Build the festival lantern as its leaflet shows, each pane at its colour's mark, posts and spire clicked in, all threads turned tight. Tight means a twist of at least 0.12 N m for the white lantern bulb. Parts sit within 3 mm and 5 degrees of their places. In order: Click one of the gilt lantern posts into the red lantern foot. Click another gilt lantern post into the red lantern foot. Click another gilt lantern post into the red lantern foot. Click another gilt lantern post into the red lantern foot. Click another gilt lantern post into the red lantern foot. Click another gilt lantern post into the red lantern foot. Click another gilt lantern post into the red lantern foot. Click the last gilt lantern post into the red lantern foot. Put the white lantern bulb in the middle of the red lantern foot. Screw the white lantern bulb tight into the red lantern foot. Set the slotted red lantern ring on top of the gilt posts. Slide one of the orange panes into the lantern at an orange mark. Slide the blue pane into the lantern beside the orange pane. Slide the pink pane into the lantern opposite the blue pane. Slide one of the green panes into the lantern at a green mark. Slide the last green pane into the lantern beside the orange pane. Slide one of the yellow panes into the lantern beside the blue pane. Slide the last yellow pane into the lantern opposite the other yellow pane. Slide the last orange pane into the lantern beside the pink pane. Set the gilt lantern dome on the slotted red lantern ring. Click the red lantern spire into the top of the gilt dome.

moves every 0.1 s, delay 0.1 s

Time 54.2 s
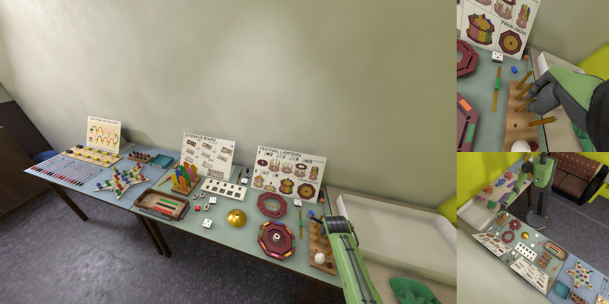C535 R610677343500600500573500569007t515535625i524557626m506558626r490540566e581632252

Rt500505498i499497498m500498498
Rt501513495i499495497m499496497r500500498
Rt502520493i498494497m499495496r500500497
R500500500i498492497m499493496
Rt502516494m500492496r500500497
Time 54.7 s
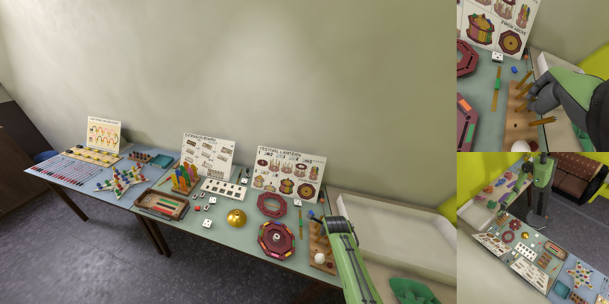C535 R610677343500600500573500569002t515538624i524554625m506556625r490540563e581632252

R500498500r500500497
R500489500500501500500
R499477500500503500500r500501497
R496460501500506500500
R489450501499506501500
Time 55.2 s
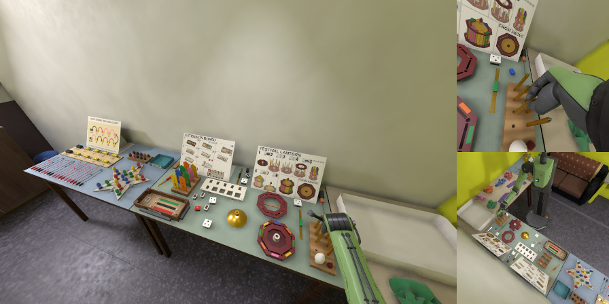C535 R610670342500600500575500566002t516538624i524554625m506556625r490541559e582631252

R470459503497498503500r500501498
R449477505494489505500
R437490508494482506500
R435495512496479505500r500501499
R435499515499475504500
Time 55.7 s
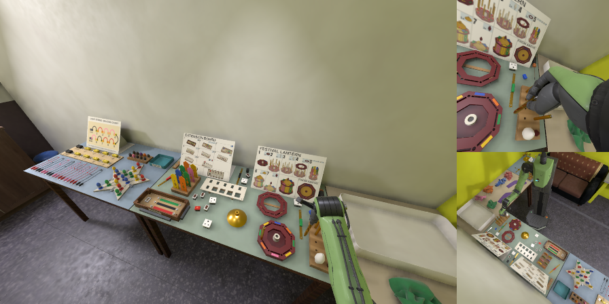C535 R589656344494600493565509576002t516538624i524554625m506556625r490542557e575632259

R435501518501473503500
R436503522504472501500
R438505526506471500500
R445511528507473497500
R455518526506476496500
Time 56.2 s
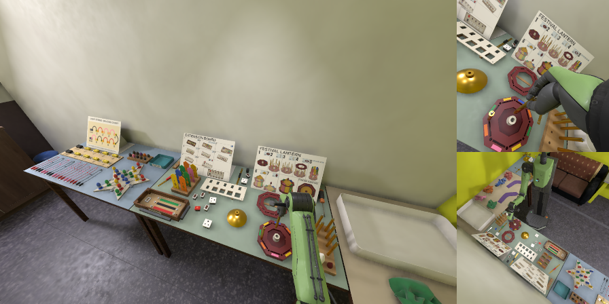C535 R557657355496600495521506598002t516538624i524554625m506556625r490543556e554635265

R473526517504485497500
R488529507
R498525500
R500517499
R500509499501500500500t501514495
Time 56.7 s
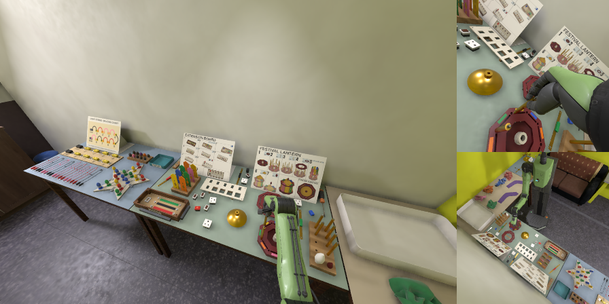C535 R548669361500600499504501600002t516538624i524554626m506556625r490543556e544636266

hold
hold
hold
hold
R497501500
R495503499500499500500
